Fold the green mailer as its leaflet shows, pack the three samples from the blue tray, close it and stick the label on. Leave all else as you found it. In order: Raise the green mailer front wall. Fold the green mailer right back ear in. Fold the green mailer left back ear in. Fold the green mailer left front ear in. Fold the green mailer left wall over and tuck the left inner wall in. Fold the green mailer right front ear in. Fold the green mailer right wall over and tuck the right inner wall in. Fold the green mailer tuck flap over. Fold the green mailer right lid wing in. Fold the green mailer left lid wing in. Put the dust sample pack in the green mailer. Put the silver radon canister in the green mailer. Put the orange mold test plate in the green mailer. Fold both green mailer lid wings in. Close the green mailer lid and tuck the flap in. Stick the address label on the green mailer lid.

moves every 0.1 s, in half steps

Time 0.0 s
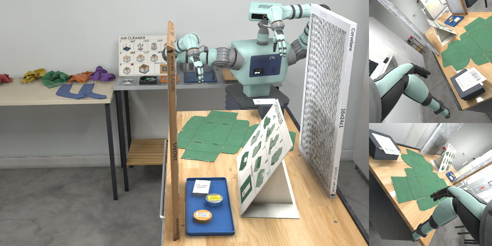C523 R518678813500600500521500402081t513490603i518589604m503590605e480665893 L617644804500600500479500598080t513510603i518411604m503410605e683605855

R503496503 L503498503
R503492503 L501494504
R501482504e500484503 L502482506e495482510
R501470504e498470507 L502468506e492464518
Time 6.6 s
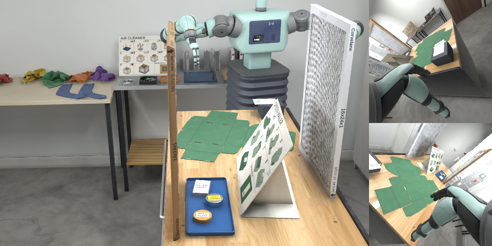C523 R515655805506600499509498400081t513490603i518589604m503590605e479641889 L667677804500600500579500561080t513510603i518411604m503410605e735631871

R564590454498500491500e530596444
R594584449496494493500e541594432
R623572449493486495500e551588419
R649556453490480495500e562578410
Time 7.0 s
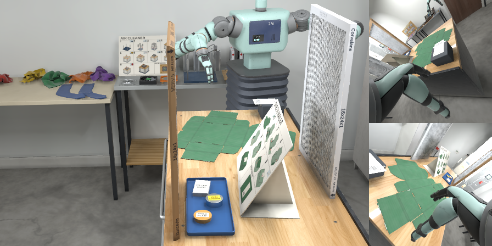C523 R534675794511599498514496401081t513490603i518589604m503590605e487661874 L667677804500600500579500561080t513510603i518411604m503410605e735631871

R665536463487474498500e569564406
R671516476483472499500e573548408
R666504488482470500500e576534414
R654494499482470500500e573522422
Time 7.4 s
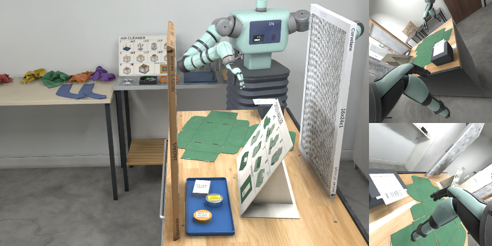C523 R571681787512599490533486407081t513490603i518589604m503590605e503671853 L667677804500600500579500561080t513510603i518411604m503410605e735631871

R635486511482474500500e566512433
R610484515483478502500e555504448
R580484515487482501500e542500463
R549488513492488500500e525498477
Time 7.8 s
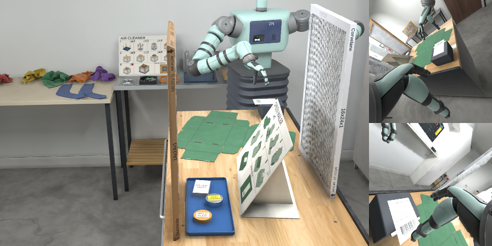C523 R596678789512597480549476416081t513490603i518589604m503590605e516672841 L668677804500600500579500561080t513510603i518411604m503410605e735631872

R522494510496494498500e510500491
Re503500497
R499496501499500499500
hold
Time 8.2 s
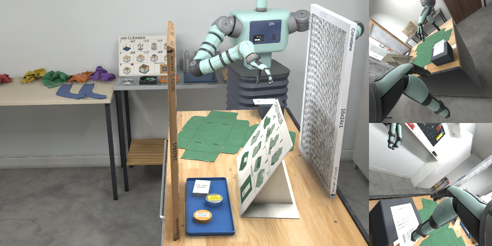C523 R599678790513597478551474418081t513490603i518589604m503590605e517673840 L667677804500600500579500561080t513510603i518411604m503410605e735631872

hold
B500499501
B498495502
B496490504
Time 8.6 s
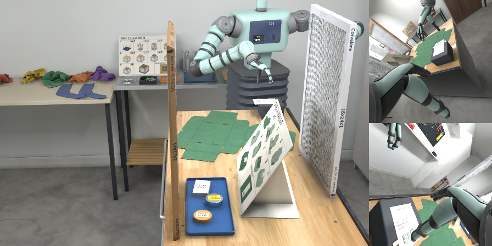C523 R599678789513597478551474418081t513490603i518589604m503590605e516673840 L668678804500600500579500561080t513510603i518411604m503410605e734631872

B493484507
B491479510
B489474513
B488469515
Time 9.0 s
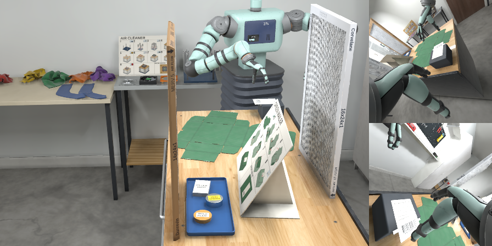C523 R592678791514597478553474420081t513490603i518589604m503590605e508673839 L661677808500600500577500563080t513510603i518411604m503410605e726631877

B486464517
B484460518
B482455520
B481451523
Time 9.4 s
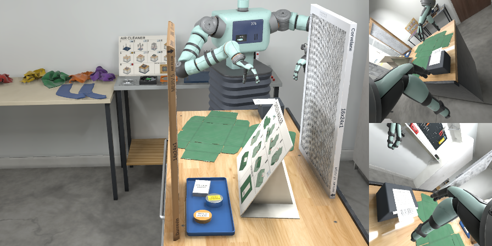C523 R581678793515597479558474423081t513490603i518589604m503590605e494673836 L648678813499600500574500568080t513510603i518411604m503410605e708631887

B479448525
B478445526
B477441527
B476439528
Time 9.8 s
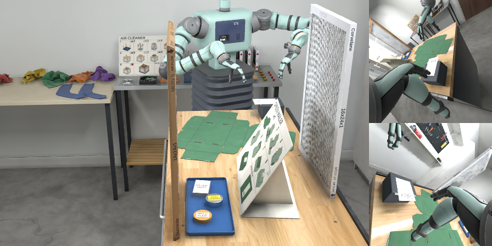C523 R563678795517597480564474428081t513490603i518589604m503590605e474673831 L629677821500600500568500573080t513510603i518411604m503410605e684631899

B476437529
B475435530
B474433531
B474433531
